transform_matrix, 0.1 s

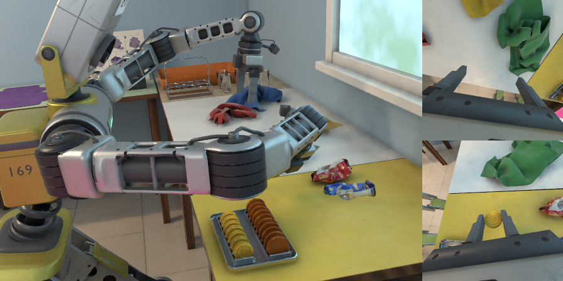R 469 -17 71, -17 65 -74, 97 24 -2, 36. L 490 309 180, -14 0 -99, 4 -100 0, 110. Base. Camera 194 -941 514, 13 93 -35, 98 -17 -7
right matrix: -0.162 0.971 -0.174 0.469 0.725 0.236 0.647 -0.017 0.669 -0.021 -0.743 0.071; gripper: 0.036
left matrix: 0.989 0.039 -0.141 0.490 0.039 -0.999 -0.004 0.309 -0.141 -0.001 -0.990 0.180; gripper: 0.110
base: 0.000 0.000 0.000

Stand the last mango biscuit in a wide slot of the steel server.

right matrix: -0.152 0.980 -0.125 0.443 0.892 0.191 0.410 -0.031 0.425 -0.049 -0.904 0.085; gripper: 0.033
left matrix: 0.989 0.039 -0.140 0.490 0.039 -0.999 -0.004 0.309 -0.140 -0.001 -0.990 0.181
